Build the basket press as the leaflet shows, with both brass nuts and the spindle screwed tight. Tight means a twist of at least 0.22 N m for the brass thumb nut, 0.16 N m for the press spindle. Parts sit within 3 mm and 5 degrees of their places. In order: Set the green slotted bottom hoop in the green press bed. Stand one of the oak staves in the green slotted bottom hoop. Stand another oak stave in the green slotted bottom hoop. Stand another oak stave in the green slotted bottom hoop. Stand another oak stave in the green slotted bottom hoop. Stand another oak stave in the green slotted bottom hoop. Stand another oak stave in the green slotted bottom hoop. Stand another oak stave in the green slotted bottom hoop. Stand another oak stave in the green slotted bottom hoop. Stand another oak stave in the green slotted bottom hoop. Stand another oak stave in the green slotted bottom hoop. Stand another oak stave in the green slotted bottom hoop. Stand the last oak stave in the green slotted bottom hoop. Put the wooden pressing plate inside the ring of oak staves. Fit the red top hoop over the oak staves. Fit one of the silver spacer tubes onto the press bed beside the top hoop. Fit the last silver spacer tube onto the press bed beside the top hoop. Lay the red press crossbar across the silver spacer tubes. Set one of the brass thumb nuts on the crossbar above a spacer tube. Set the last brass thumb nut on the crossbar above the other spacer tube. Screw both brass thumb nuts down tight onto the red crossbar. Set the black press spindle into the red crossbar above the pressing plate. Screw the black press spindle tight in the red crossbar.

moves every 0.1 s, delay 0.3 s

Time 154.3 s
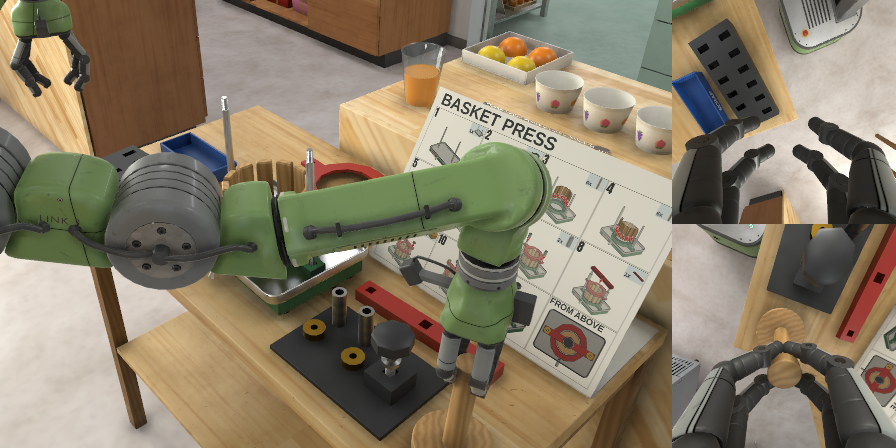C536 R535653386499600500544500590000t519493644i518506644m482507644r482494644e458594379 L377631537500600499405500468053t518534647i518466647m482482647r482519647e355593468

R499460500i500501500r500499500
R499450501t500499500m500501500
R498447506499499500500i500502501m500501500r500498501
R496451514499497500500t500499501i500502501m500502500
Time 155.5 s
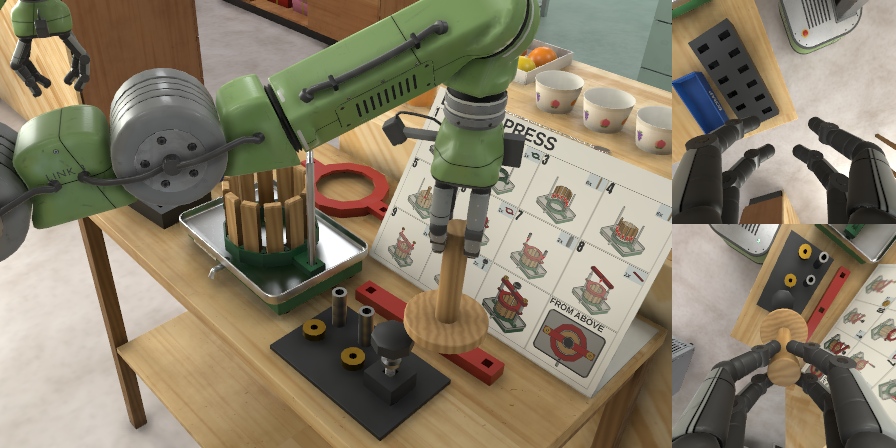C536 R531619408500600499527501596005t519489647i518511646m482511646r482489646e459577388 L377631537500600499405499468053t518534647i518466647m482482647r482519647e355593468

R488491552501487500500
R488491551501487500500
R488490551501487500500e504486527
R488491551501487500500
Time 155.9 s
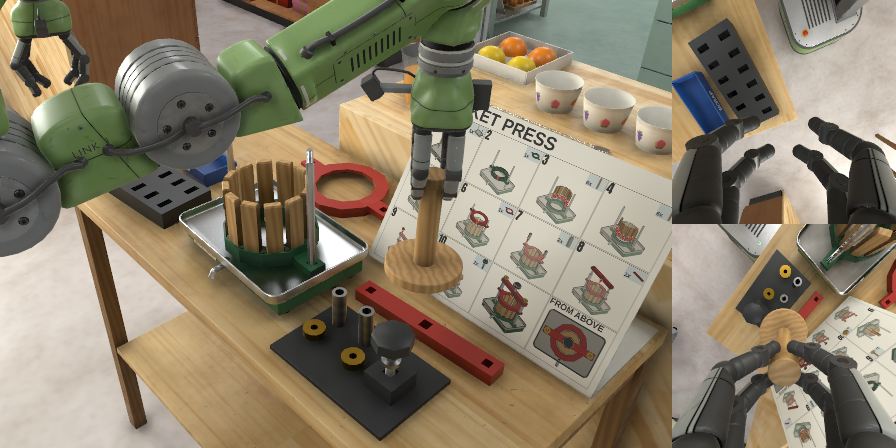C536 R526616431500600499507501600006t518489647i518511646m482511646r482489646e460574398 L377631537500600499405500468053t518534647i518466647m482482647r482519647e355593468

R488491551501487499500
R486491551501487499500
R481490548501487500500
R474490544501487500500
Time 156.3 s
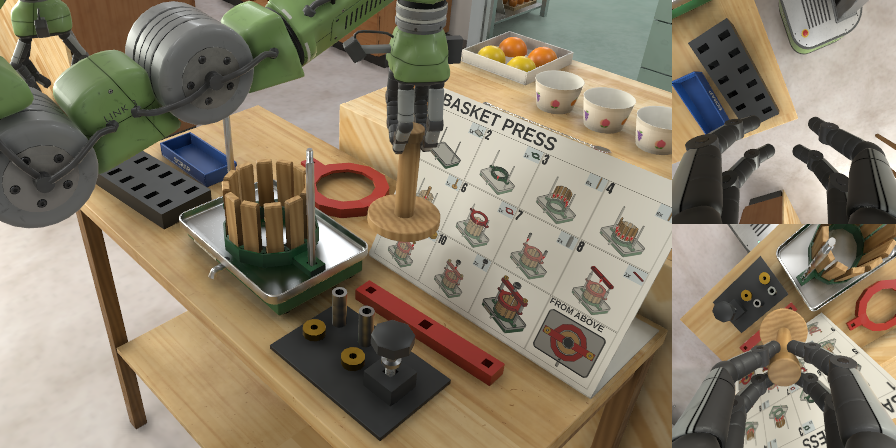C536 R522612454499600499488501599006t518489647i518511646m482511646r482489646e462569410 L377631537500600499405500469053t518534647i518466647m482482647r482519647e355593468

R464490535501487500500
R455491525501488500500
R449492513501490500500
R447493504500491500500
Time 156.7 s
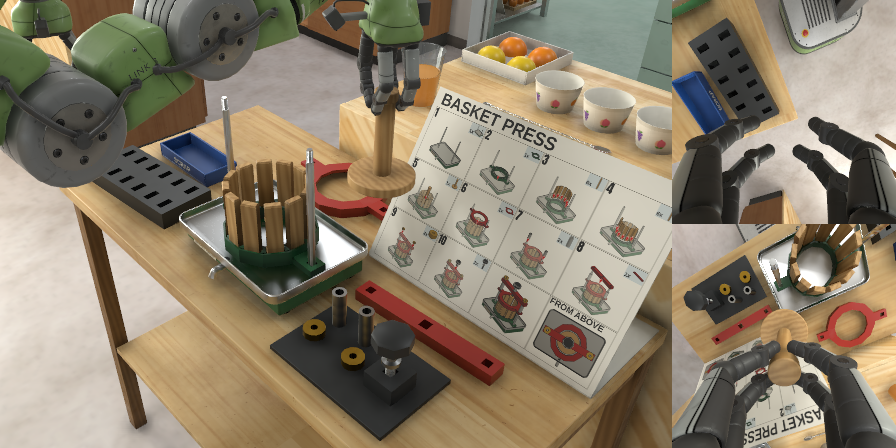C536 R514609475499600499469501595006t518489647i518511646m482511646r482489646e461564422 L377631537500600499405499468053t518534647i518466647m482482647r482519647e355593468

R446494499500492501500e470501491
R448497497500493501500e472501489
R456505497499494501500e476506490
R466514497499495501500e483513493
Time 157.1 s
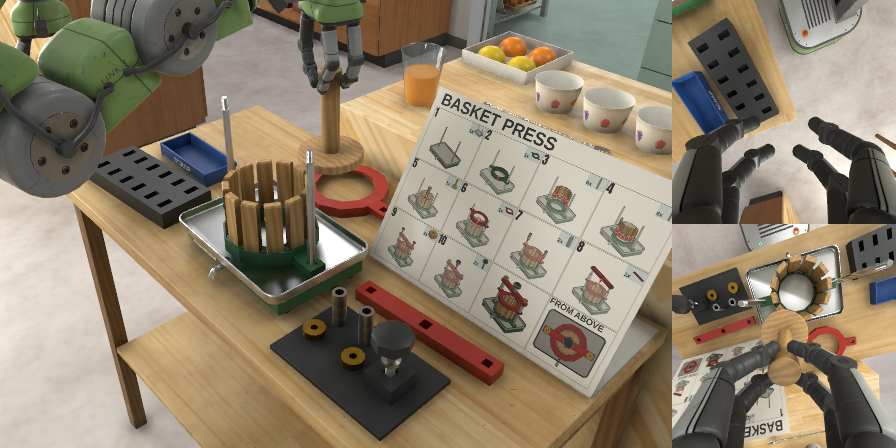C536 R494606484500600500454501589006t518489647i518511646m482511646r482489646e449565423 L377631537500600499405500468053t518534647i518466647m482482647r482519647e355593468

R480520498e490514495
R491520498500499501500
R498512498
hold
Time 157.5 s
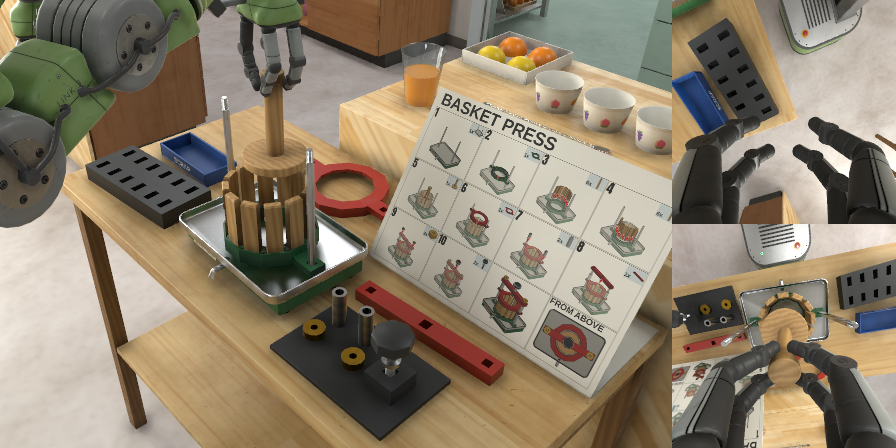C536 R474608483500600499446501584006t518489647i518511646m482511646r482489646e438568419 L377631537500600499405500468053t518534647i518466647m482482647r482519647e355593468

R500499498
hold
hold
hold
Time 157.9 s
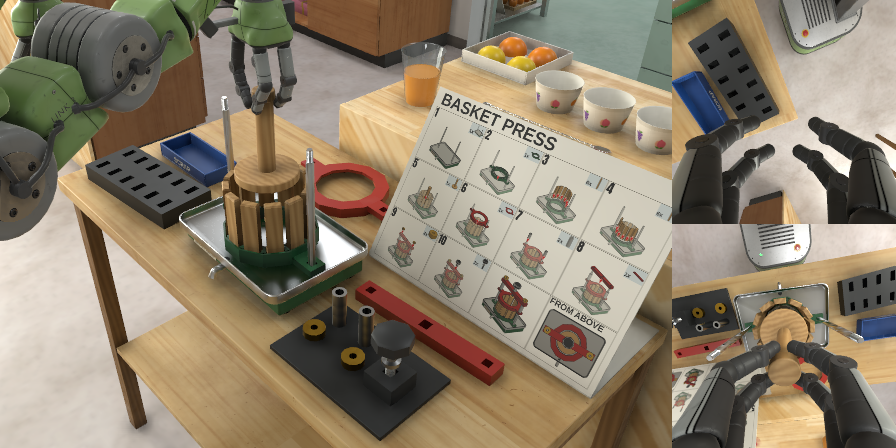C536 R472614483499600499445500583006t518489647i518511646m482511646r482489646e437572418 L377631537500600499405500469053t518534647i518466647m482482647r482519647e355593468

hold
hold
R501499498
R501499497
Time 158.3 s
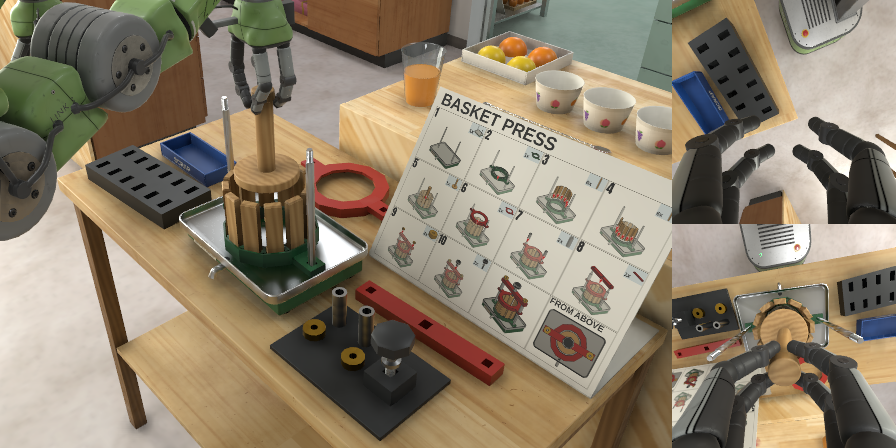C536 R472614483499600499445500583006t518489647i518511646m482511646r482489646e437572418 L377631537500600499405500468053t518534647i518466647m482482647r482519647e355593468

hold
hold
hold
R499511498
R499524498
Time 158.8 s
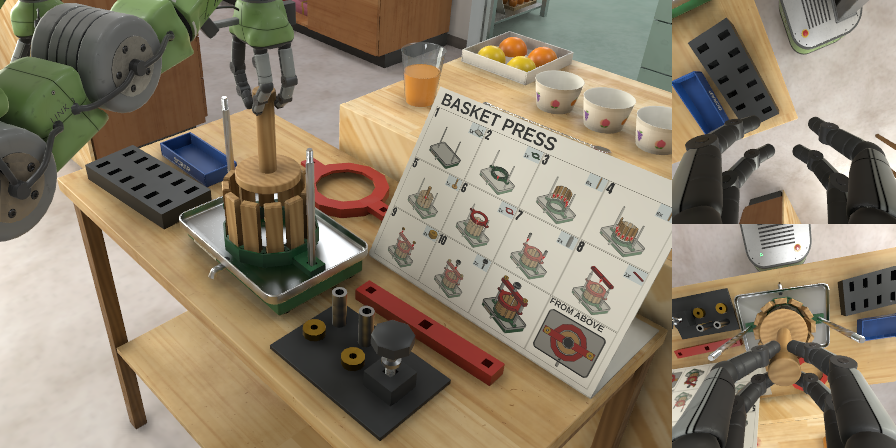C536 R473614483499600499445500583006t518489647i518511646m482511646r482489646e437572418 L377631537500600499405500468053t518534647i518466647m482482647r482519647e355593468

R500534498
R500538498
R500538498500500500500
R499532498
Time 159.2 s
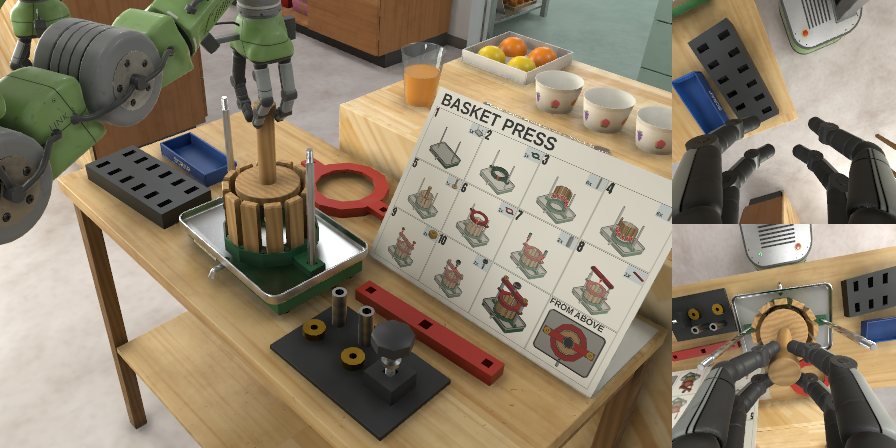C536 R472621483499600499445500583006t518489647i518511646m482511646r482489646e437575417 L377631537500600499405500468053t518534647i518466647m482482647r482519647e355593468

R499525498
R499519498
R500516498
R500513499
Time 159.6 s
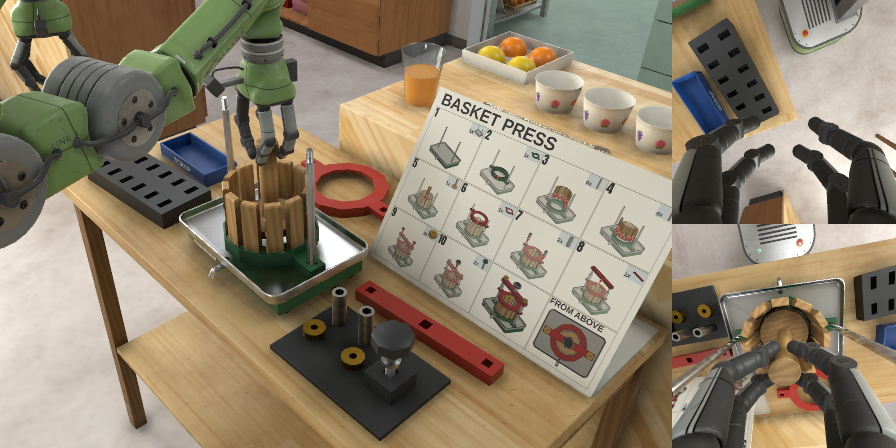C536 R472636483499600498445501583007t518489647i518511646m482511646r482489646e437585416 L377631537500600499405500468053t518534647i518466647m482482647r482519647e355593468

R500508499
hold
hold
Rm499500500
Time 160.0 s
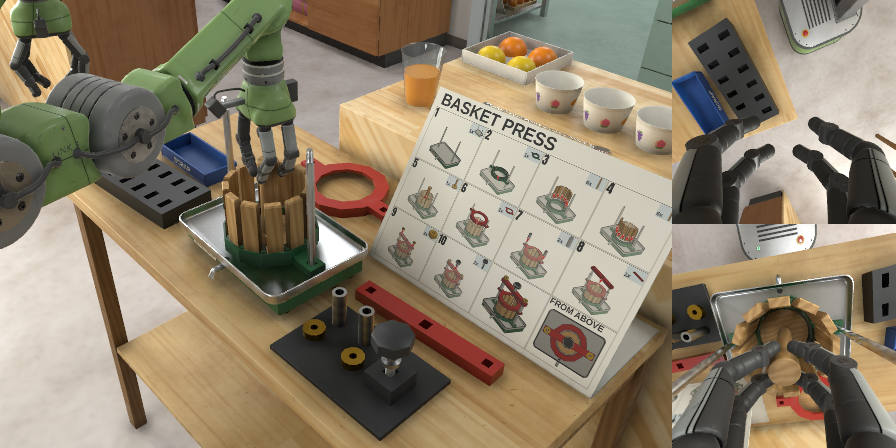C536 R472643482499600499445501583006t518489647i518511646m482511646r482489646e436590416 L377631537500600499405500468053t518534647i518466647m482482647r482519647e355593468

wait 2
Rt500499500i500501500r500499500
Rt500498500i500502500m500502500r500498500
Rt500497500i500503500m500503500r500497500
Rt500497500i500503500m500503500r500497500
Rt500494500i500506500m500506500r500494500
Rt500489500i500511500m500511500r500489500
Rt500489499i500512500m500512500r500488500
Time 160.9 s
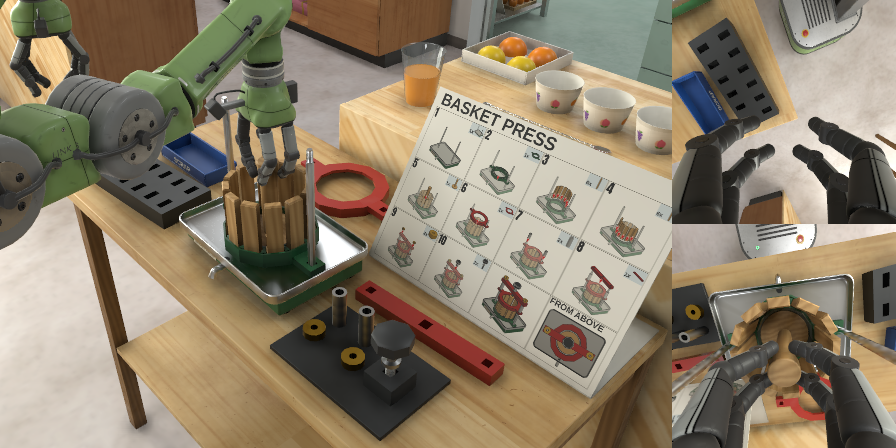C536 R472643483499600499445500583011t518486647i518513646m482513646r482487646e436590416 L377631537500600499405500468053t518534647i518466647m482482647r482519647e355593468

Rt500492500
hold
Rt500499500
hold
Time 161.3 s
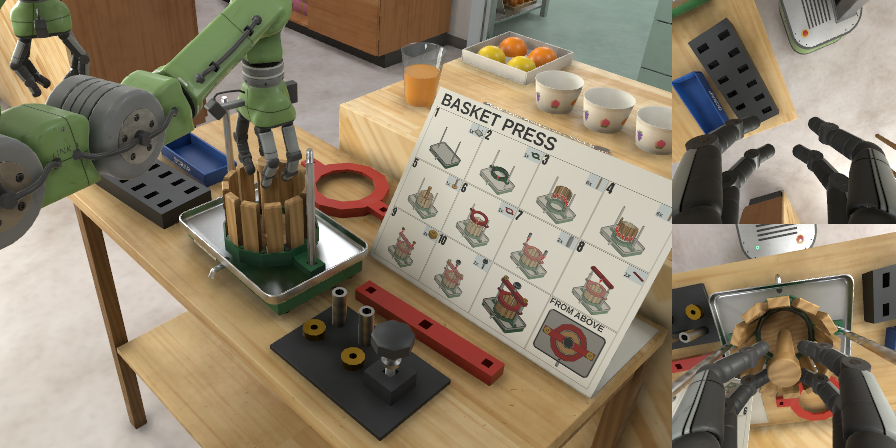C536 R472643483499600499445500583034t518475646i518524646m482524646r482476646e436590416 L377631537500600499405500468053t518534647i518466647m482482647r482519647e355593468

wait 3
R500488498t500494500i500506500m500506500r500494500
R500474498t500488500i500512500m500512500r500488500
R500459499t500484500i500516500m500516500r500484500
R500450499t500483500i500518500m500518500r500482500
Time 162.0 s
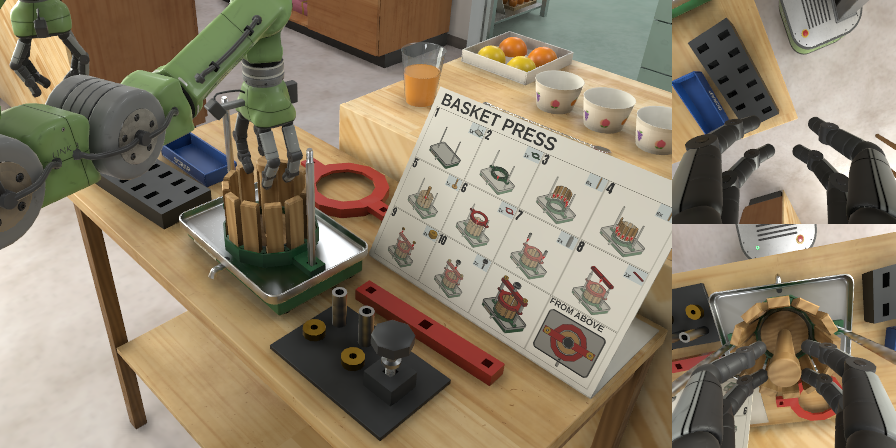C536 R472643482499600499445500583039t518473646i518527646m482527646r482473646e436590416 L377631537500600499405500468053t518534647i518466647m482482647r482519647e355593468

R500449500500499500500t500483500i500518500m500518500r500482500
R503456501500497500500t500483500i500518500m500518500r500482500
R511474505499490500500t500483500i500518500m500518500r500482500e508473510
R521493509499481500500t500482500i500518500m500518500r500482500e513481514
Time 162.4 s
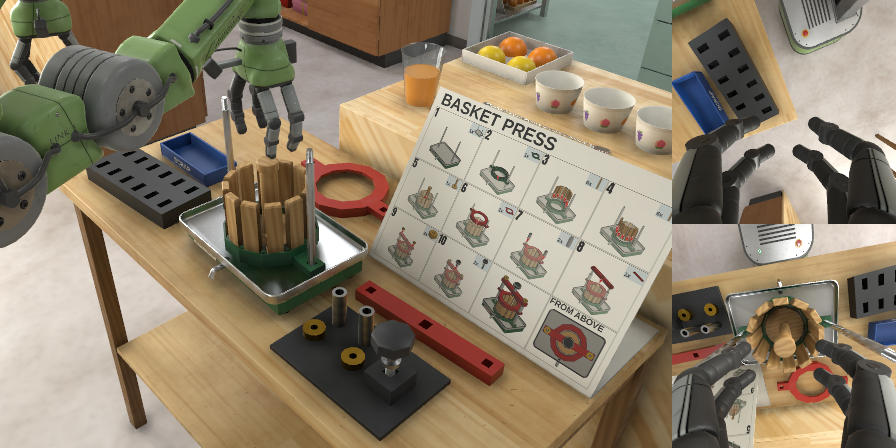C536 R473625482499600500445500583077t518453647i518546646m482546647r482454647e437582417 L377631537500600499405500468053t518534647i518466647m482482647r482519647e355593468

R531509514500472500500t500486500i500514500m500514500r500486500e520491518
R539519518501465500500t500494500
R542522520501463500500t500498500i500502500
R541522520502464500500e528499523 Le500499501
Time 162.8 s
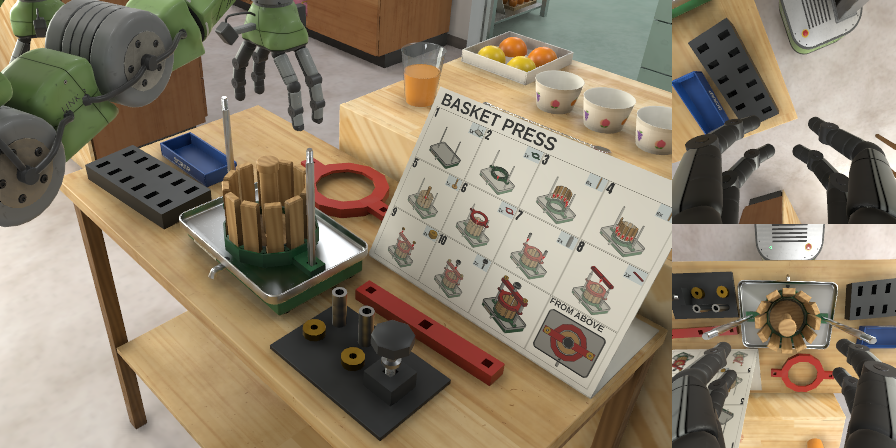C536 R479617486500600499429501570124t518430647i518570647m482570647r482431647e440572421 L377631537500600499405500468053t518534647i518466647m482482647r482519647e355593468

R533518515502471499500
R523512509502479499500
R511504504502489499500
hold
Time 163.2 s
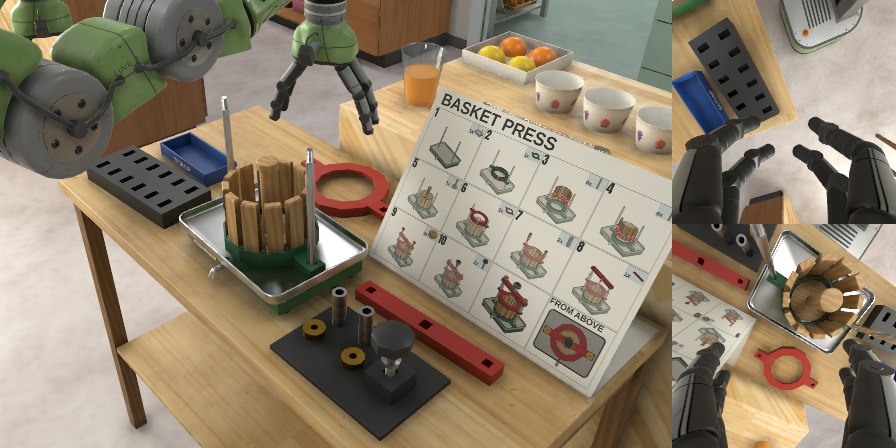C536 R496627494499600498403499525126t518425647i518574647m482574647r482426647e452569431 L377631537500600499405500468053t518534647i518466647m482482647r482519647e355593468

hold
hold
hold
R500500499 B506506500
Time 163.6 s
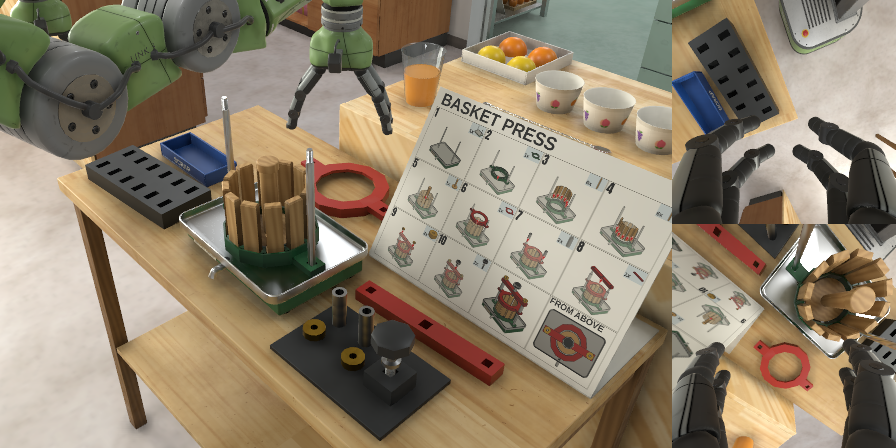C536 R500628496499600499401500512126t518425647i518574647m482574647r482426647e456568434 L377631537500600499405500468053t518534647i518466647m482482647r482519647e355593467

B517516499
B528526498
B536533498
B540537499
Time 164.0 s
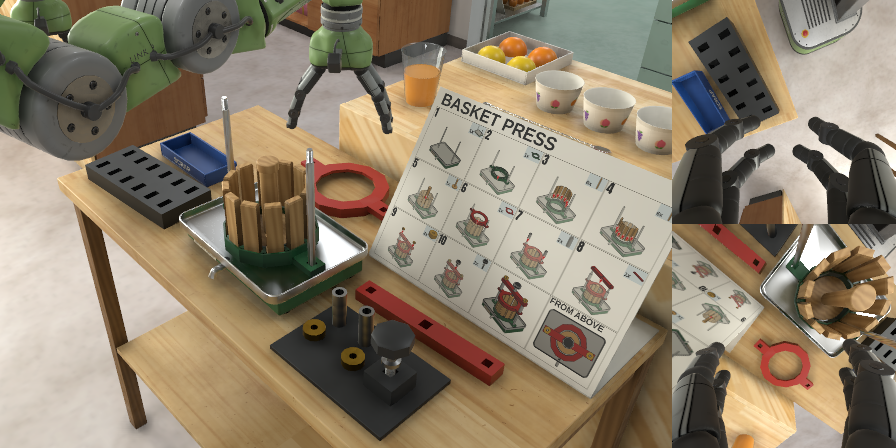C536 R501628497500600500401500512126t518425647i518574647m482574647r482426647e456568435 L377630538500600500405500468053t518534647i518466647m482482647r482519647e355593469

B540537499
B535532499
B526524499
B514513499
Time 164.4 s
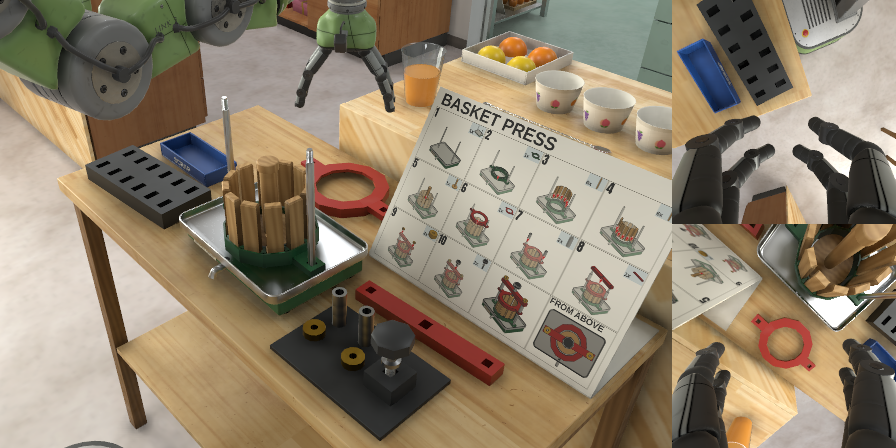C536 R504629519500600499401500512126t518425647i518574647m482574647r482426647e458568453 L380632561500600499405499469053t518534647i518466647m482482647r482519647e357593488

hold
hold
L500498497501500500500
hold
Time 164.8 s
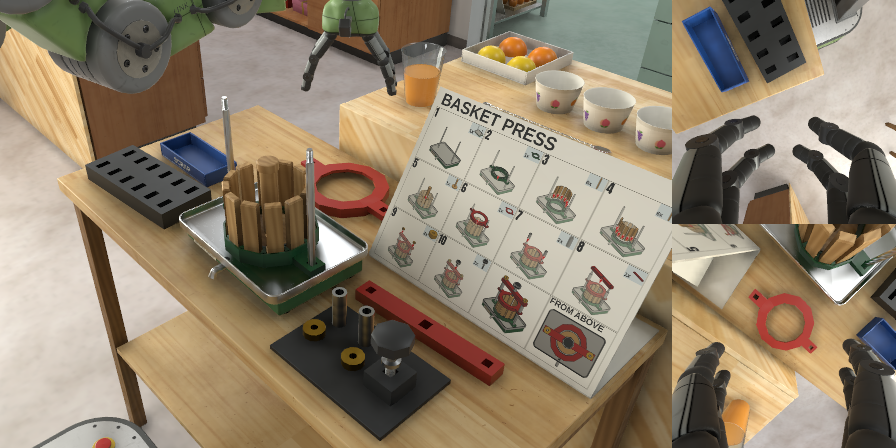C536 R505629532500600499401500513126t518425647i518574647m482574647r482426647e459568468 L382632574500600499405499469053t518534647i518466647m482482647r482519647e359593503

hold
hold
hold
hold
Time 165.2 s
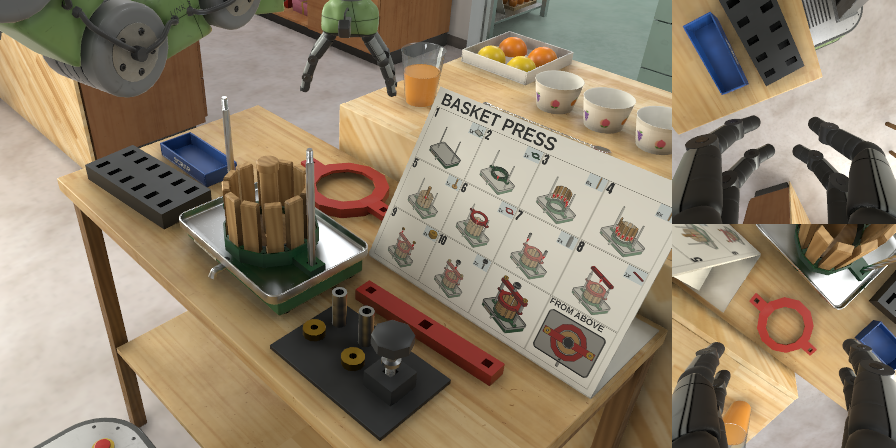C536 R505628530500600500401500513126t518425647i518574647m482574647r482426647e460568468 L382631572500600500405500469053t518534647i518466647m482482647r482519647e359593503

hold
hold
R500501499 L500501499
R500506500e501505502 L500506500e501506502
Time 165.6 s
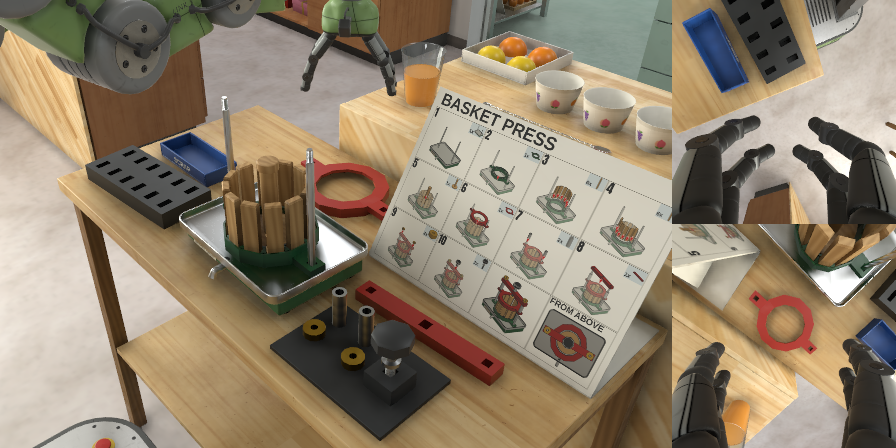C536 R505629531500600499401500513126t518425647i518574647m482574647r482426647e460568468 L382631573500600500405500469053t518534647i518466647m482482647r482519647e359593503

R499512500e501512501 L500512500e501513502
R499518498e501518501 L500518499e501518501
R500522498e501521501 L500522498e500522500
R500526498e501524501 L500526498e500525500
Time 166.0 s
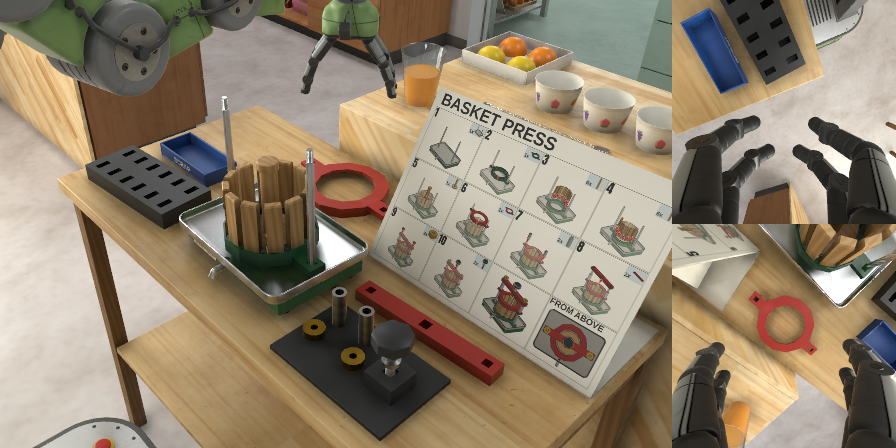C536 R505631531500600499401500513126t518425647i518574647m482574647r482426647e460569469 L382633573500600500405500469053t518534647i518466647m482482647r482519647e359594503

R499523498e501523501 L500523499e501524501
R499521498e501522501 L499522499e501523501
R500520499e501521501 L499521499e500522501
R500521498e501521501 L500520499e501522501
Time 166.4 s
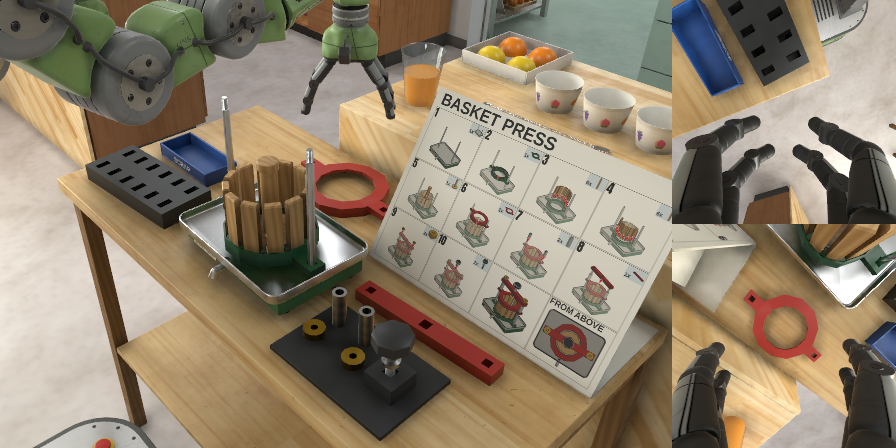C536 R505641531500600499401500513126t518425647i518574647m482574647r482426647e460578469 L382644573500600500405500469053t518534647i518466647m482482647r482519647e359603503

R500520498e501521501 L500519499e501521501
R499521498e501521501 L500521498e500522501
R499521499e501521501 L500521498e500521501
R499520499e501520501 L500520499e501521501
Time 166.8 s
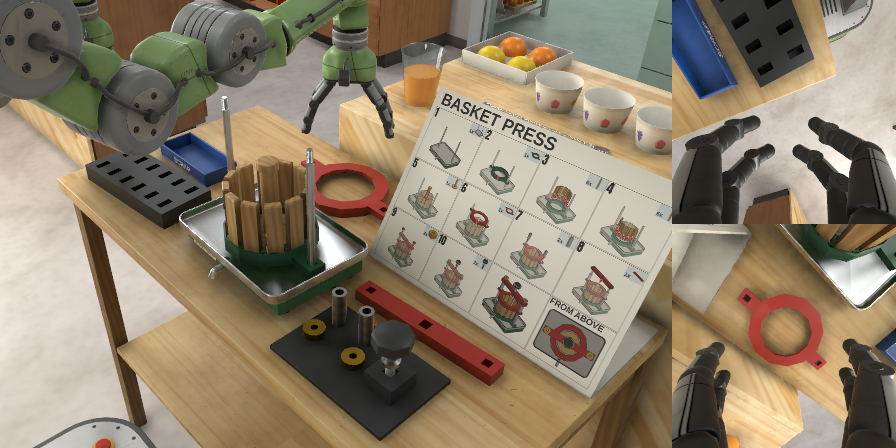C536 R505650531500600499401500513126t518425647i518574647m482574647r482426647e460588468 L382653573500600500405500469053t518534647i518466647m482482647r482519647e359613503

R500519499e501520501 L499519499e501520501
R500519498e501520501 L499519499e500521501
R500518498e501520501 L500518499e501520501
R499515498e501518501 L500515499e501517502
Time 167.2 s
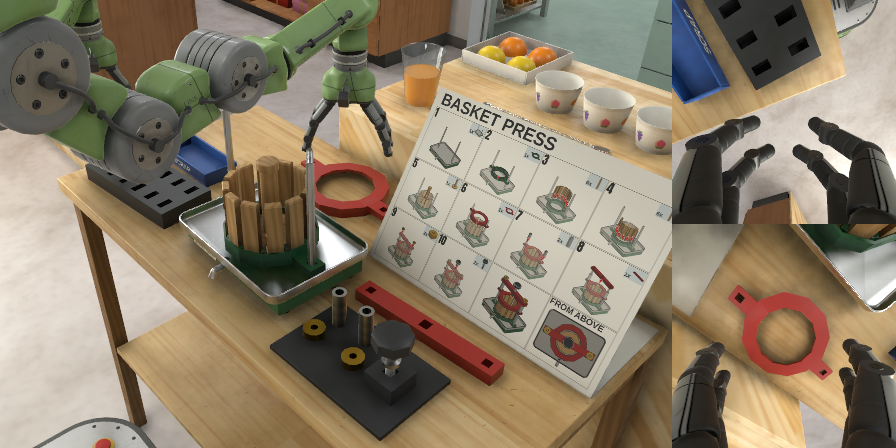C536 R505659531500600500401500513126t518425647i518574647m482574647r482426647e460597469 L382662573500600500405500469053t518534647i518466647m482482647r482519647e359622503

R499510499e501513502 L500509498e501512502
Re501505501 L500503498e501506502
Le501502502
hold
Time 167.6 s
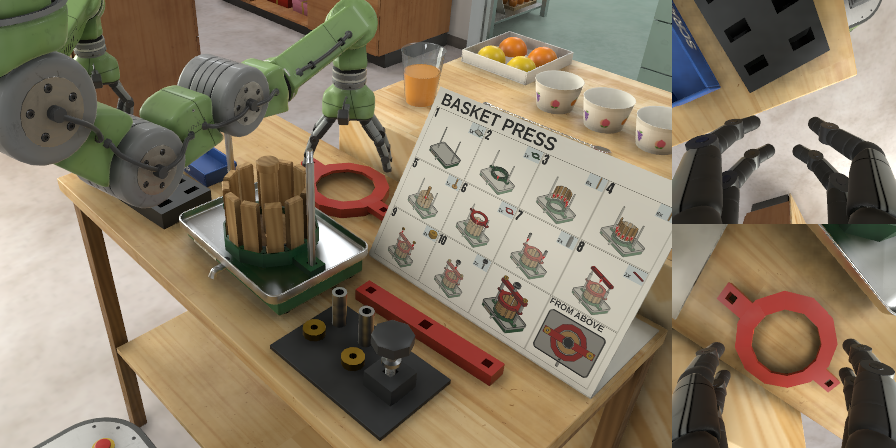C536 R505667531500600499401500513126t518425647i518574647m482574647r482426647e460606468 L382669573500600500405500469053t518534647i518466647m482482647r482519647e359631503

R500500498
hold
R500503499
R498513499
R497522500e499518500
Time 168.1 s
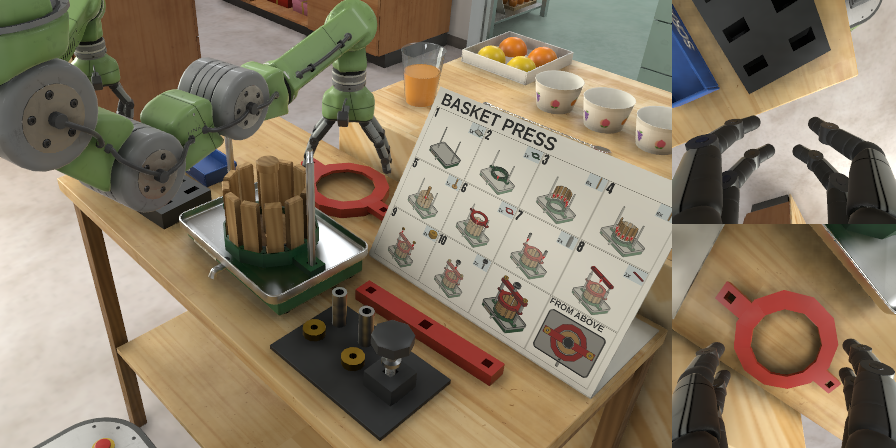C536 R505667531500600500401500513126t518425647i518574647m482574647r482426647e460607469 L382670573500600500405500469053t518534647i518466647m482482647r482519647e359632504

R497525500501499500500
R498520500
R499509499
R500503498
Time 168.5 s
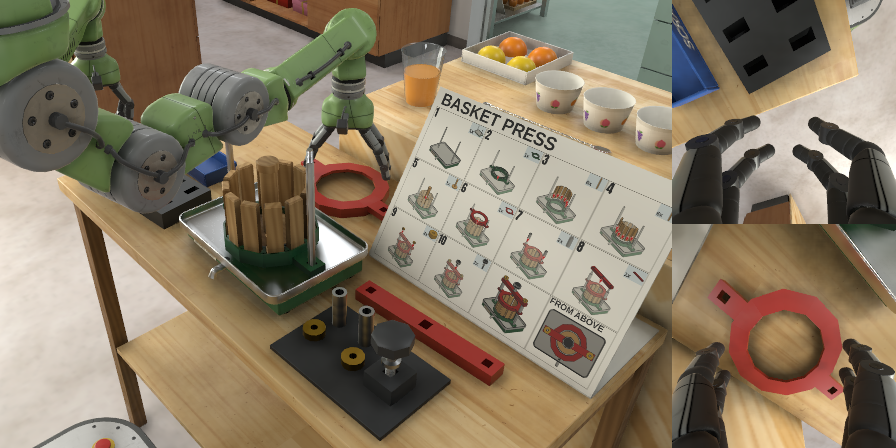C536 R505672531500600499401500513126t518425647i518574647m482574647r482426647e460610469 L382670573500600500405500469053t518534647i518466647m482482647r482519647e359633504

hold
hold
hold
hold
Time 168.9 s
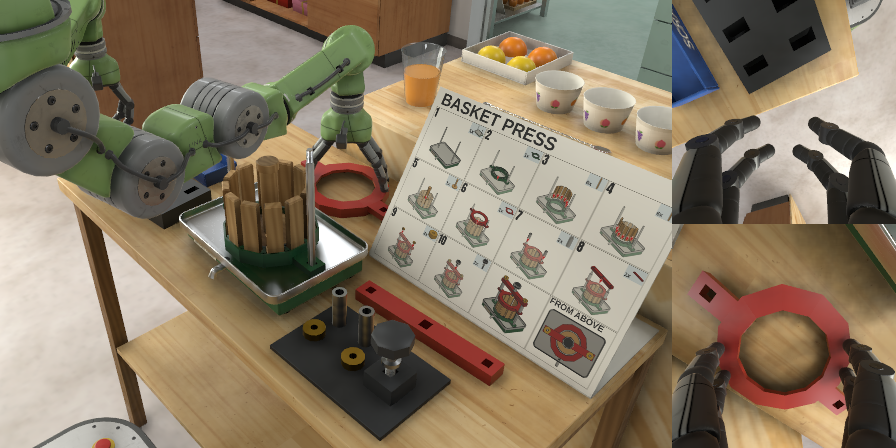C536 R504678531500600500401500512126t518425647i518574647m482574647r482426647e459614468 L382670573500600500405500469053t518534647i518466647m482482647r482519647e359633504

R499500499
Rt501501500
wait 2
Rt500499500i500501500
Rt500494497i500506497m500506497r500494497
Rt500485490i500516491m500516491r500484491
Rt500478484i500523485m500523485r500476485
R500499499t500480484i500522485m500522485r500478485
hold
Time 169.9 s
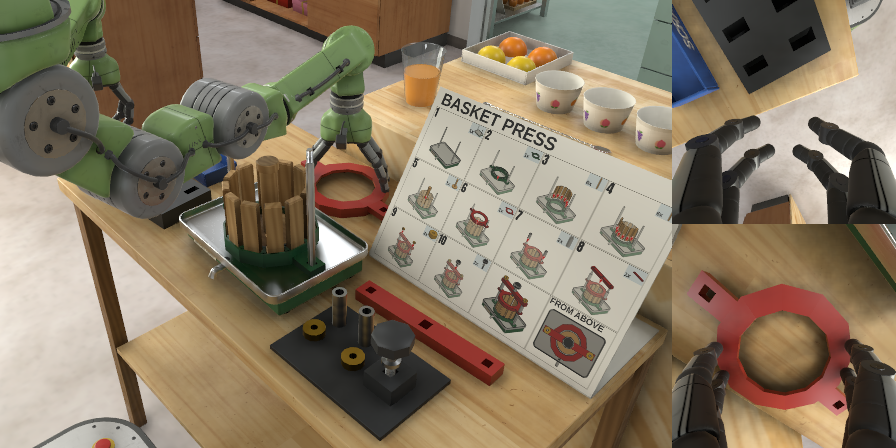C536 R504678532500600500401500512126t519422645i518578645m482577645r482423645e459614468 L382670573500600500405500469053t518534647i518466647m482482647r482519647e359633504

hold
Rm500502498
Rr500499499
Rt500504503i500496502m500496502r500504502
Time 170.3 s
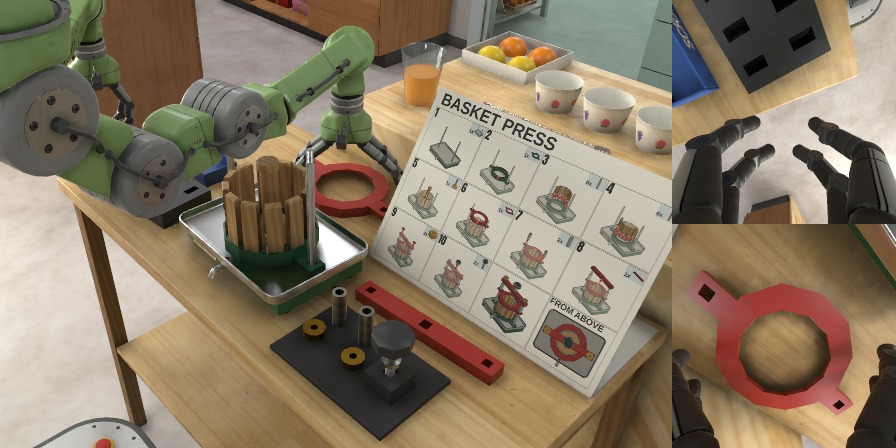C536 R504678532500600500401500512126t519400628i518601630m482601630r482399630e459614468 L382670573500600500405500469053t518534647i518466647m482482647r482519647e359633504

Rt500505504i500494503m500495503r500505503
Rt500505504i500494503m500495503r500505503
Rt500504503i500495504m500494504r500505504
Rt499500500i500501499m500499500r500501500
Rt499500500m500500499r500501500
Ri500501499m500501499
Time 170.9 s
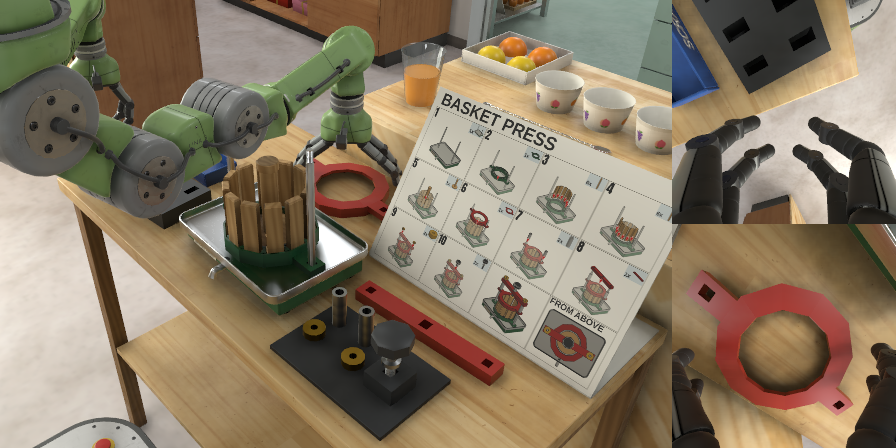C536 R504678532500600500401500512126t519404631i518595633m482597632r482403632e459614468 L382670573500600500405500469053t518534647i518466647m482482647r482519647e359633504

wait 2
R499506499
R499514499
R500517498
R500514498
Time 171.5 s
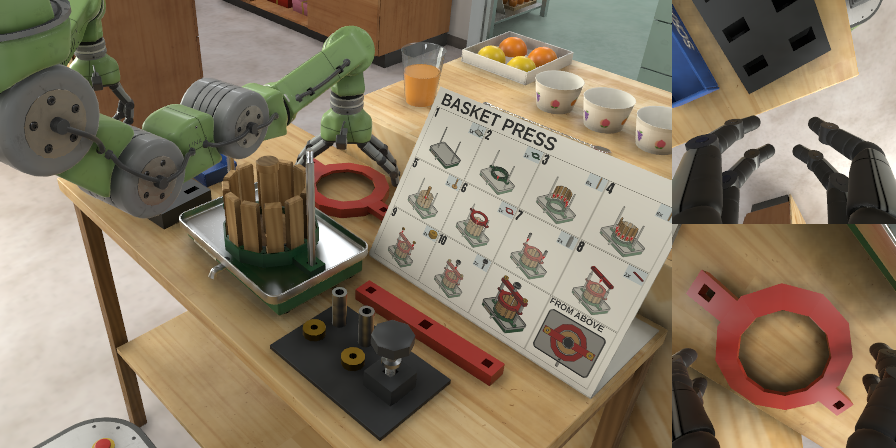C536 R504678532500600500401500512126t518405632i518595633m482595633r482405633e459614468 L382670573500600500405500469053t518534647i518466647m482482647r482519647e359633504

R500508499
R499502499
hold
hold
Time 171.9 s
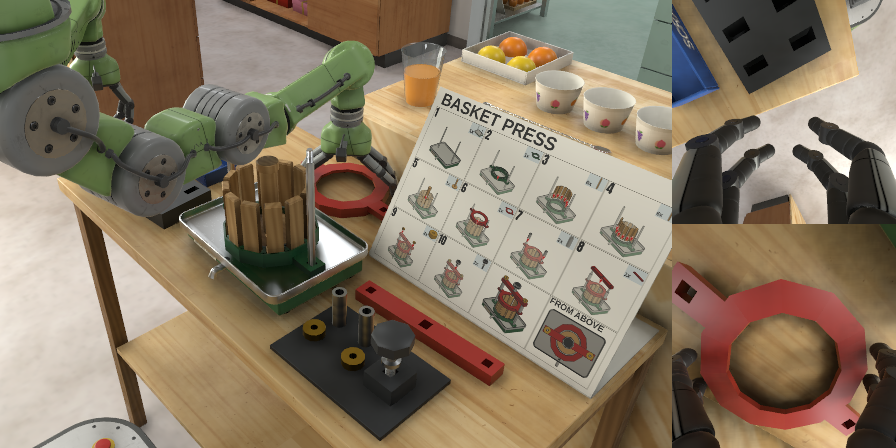C536 R504685532500600500401500512126t518405632i518595633m482595633r482406633e459617469 L382670573500600500405500469053t518534647i518466647m482482647r482519647e359633504

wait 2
Rt501505504i500494504m500494504r500506504
Rt501510508i500488508m500488508r500512508
Rt500511509i500488508m500488508r500512508
Rt500501500i500498501m500498501r500506503
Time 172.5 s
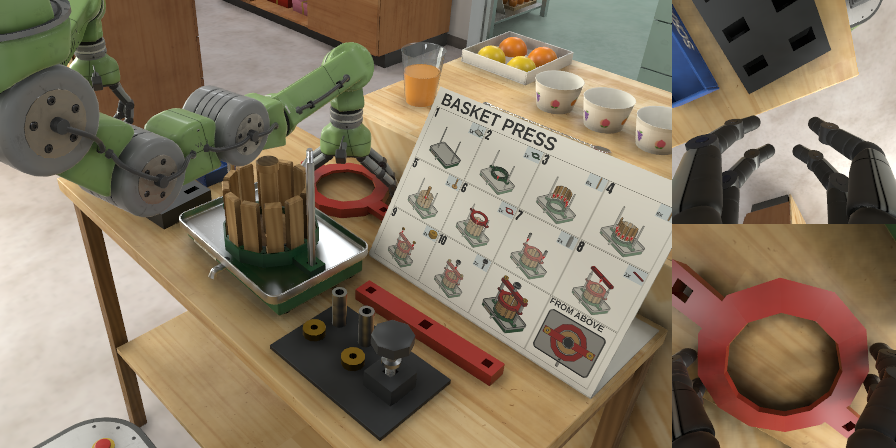C536 R504685532500600500401500512126t518405632i518595633m482595633r482406633e459617469 L382670573500600500405500469053t518534647i518466647m482482647r482519647e359633504

Rt500511504i500480508m500480508r500524510
Rt500525508i500458511m500458511r500545512
Rt500532510i500446510m500446510r500557511
Rr500557511
Rm500450509
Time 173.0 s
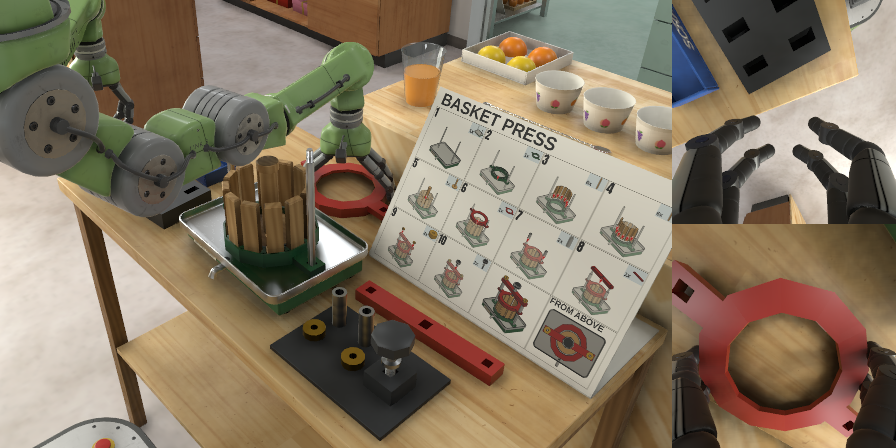C536 R504685532500600500401500512126t519414638i518587638m482586638r482413638e459617469 L382670573500600500405500469053t518534647i518466647m482482647r482519647e359633504

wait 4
R500490498
R500480498
R501473500
R500474499 L499499499
R499483499
